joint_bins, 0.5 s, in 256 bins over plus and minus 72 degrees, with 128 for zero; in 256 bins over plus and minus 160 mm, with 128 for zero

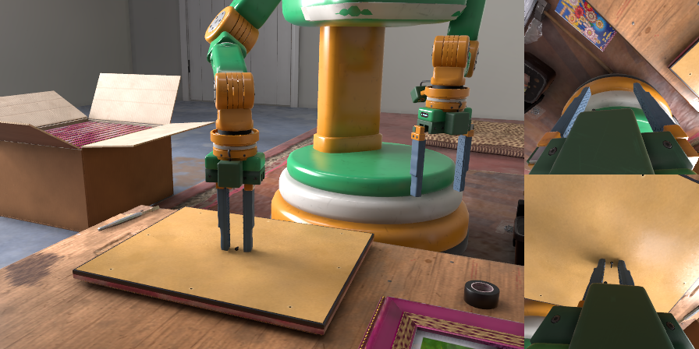R joints -15 38 7 80 41 -72 19, 228 -371 34, 0 0 -100, -52 -86 0, 23. L joints -1 -7 -45 96 -6 -101 44, 227 -4 85, 0 0 -100, 0 -100 0, 80. Torso joints 265. Camera 911 -584 334, -90 34 -26, 35 94 0

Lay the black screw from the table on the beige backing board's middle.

113 139 144 161 138 106 140 255 128 128 128 128 128 128 128 255 128
